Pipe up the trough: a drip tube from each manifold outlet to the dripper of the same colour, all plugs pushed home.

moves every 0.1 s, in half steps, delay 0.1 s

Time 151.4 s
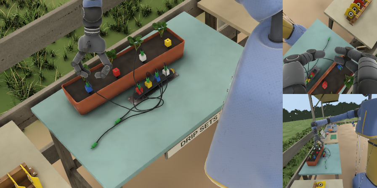C547 R420829578490592463402498520025t500476659i515522660m485523660e537747638

R486512435539424498500e376414434
R486526444535426504500
R489536453532426507500e412384440
R496548459528424510500e431404448
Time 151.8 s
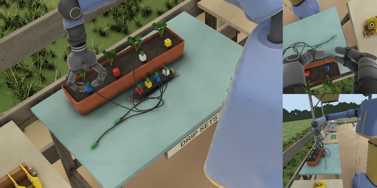C547 R417834566503599486406498466025t500476659i515522660m485523660e512732625

R496550468523418512500e449442458
R499560469514416510500e469496474
R497562476506420506500e477516482
R496564480503418503500e477518482
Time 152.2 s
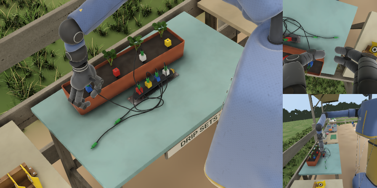C547 R416845561500600500440500420025t500476659i515522660m485523660e501719617

R498570482501418502500e476520478
R496568482501416502500
R496570482500418500500
R498576482500418500500
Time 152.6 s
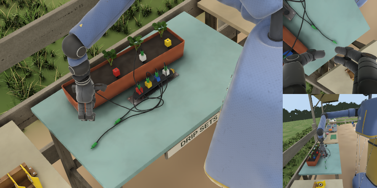C547 R415858558499600500489500401025t500476659i515522660m485523660e496722612

R499578484501418502500
R499584484501418502500e471528467
R497590484501420502500e465532461
R498598486501424502500e470550464
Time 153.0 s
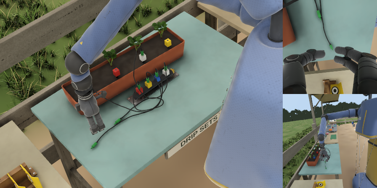C547 R415878555500600499553500415025t500476659i515522660m485523660e490728606

R499592492501438502500e487574479
R503582495501460502500e493574483
R503562497501480502500e496556487
R501538497
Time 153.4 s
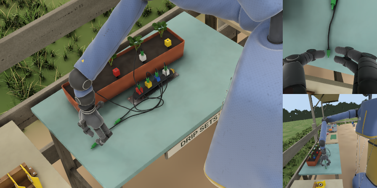C547 R414897553500600499581499442025t500476659i515522660m485523660e486740600

R501518497
hold
hold
hold
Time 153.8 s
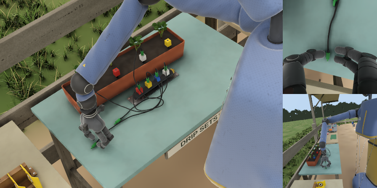C547 R415901553499600499582500443025t500476659i515522660m485523660e486744599

R499498498
R499502498500498500500
R497506499500496500500
R497508499500496500500
R498508501500496500500
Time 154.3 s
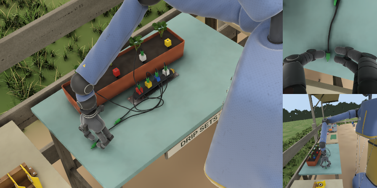C547 R414902553499600499583500444025t500476659i515522660m485523660e485744599

R500508500500494500500
R499508498
R496508495
R496506493
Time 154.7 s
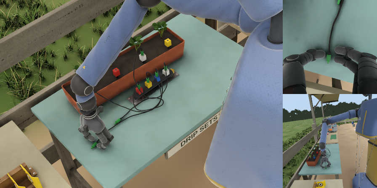C547 R414904554499600499585500447025t500476659i515522660m485523660e485746598

R498506494
R499506496e504526499
R501498497e499506498
hold
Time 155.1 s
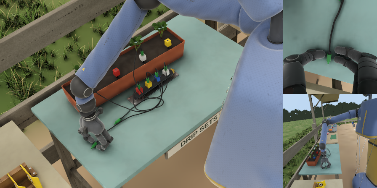C547 R413906553499600499585500447024t500476658i515522659m485523660e485748597

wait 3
Ri500501501
Rt500501500i500499501m500499500
Rt500505500i500496501m500495500
R499502498
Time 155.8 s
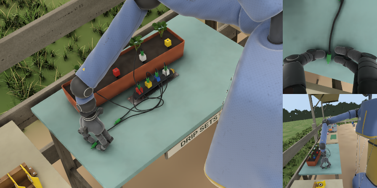C547 R413906553499600499585500447024t500476658i515522660m485523660e484747597

R499504498t500504500i500495500m500495500
R499506498t500503500i500496500m500495500
Ri500496500m500495500
Rt500503501i500496501m500496501
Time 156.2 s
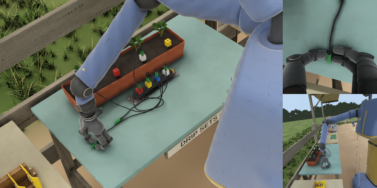C547 R413906553499600499584500446014t500481658i515517659m485517660e484747597

Rt500503501i500496501m500496501
Rt500503500i500496501m500496500
R503506497t500498500i500496501m500501500
Ri500496501
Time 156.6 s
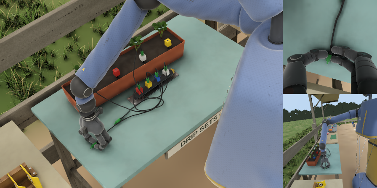C547 R413906553499600499584500447007t500484658i515513659m485513660e484747597

Ri500496501
Ri500496501
Ri500496501
Ri500496501
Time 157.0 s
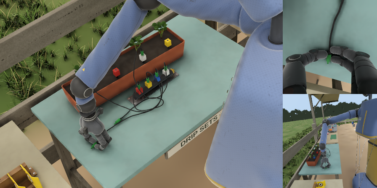C547 R413906553499600499584500446007t500482658i515509659m485513659e484748597

Ri500496501
Ri500496501
Ri500496501
Rt500503500i500500501m500499500
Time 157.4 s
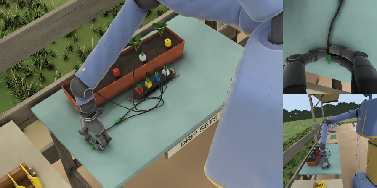C547 R413906553499600499584500446006t500481658i515506659m485514659e484747597

Rt500506499i500498499m500497499
Rt500508497i500496498m500495498
Rt500508497m500494498
Ri500495498
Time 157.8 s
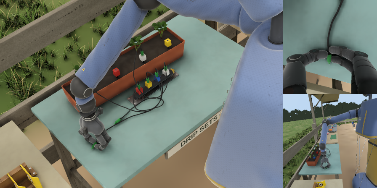C547 R413906553499600499584500446004t500483658i515506659m485514659e484747597

hold
hold
R502496499
R502482499
R502454499500506500500t500506497
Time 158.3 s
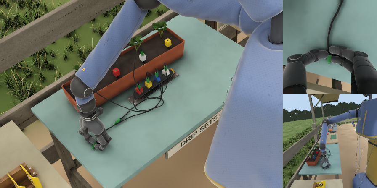C547 R413906553499600499584500446003t500484658i515506659m485513660e484747597

R504426501500516500500t500505498i500495498m500495498
R510400505502534499500e521448533
R512384511502552499500t500506497m500494497e532442542
R513372515500566500500t500507496i500494497e535444545
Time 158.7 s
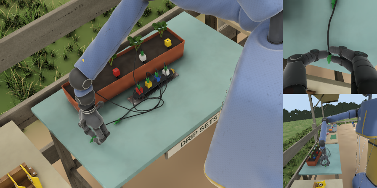C547 R414896554499600499580500440004t500484658i515506660m485513660e488739602

R516374516499574498500t500508496m500493497e539450544
R519376521499582498500e541452544
R524386528499586498500i500494497e546458544
R532396540500586500500
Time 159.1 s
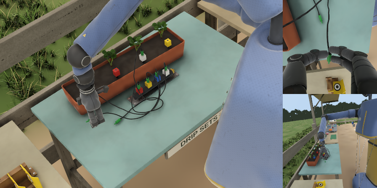C547 R417867558498600500536501407003t500484658i515506660m485513660e496727613

R541416550499586498500
R548434560499586498500e564484549
R553448567501586497500
R558466570501584497500
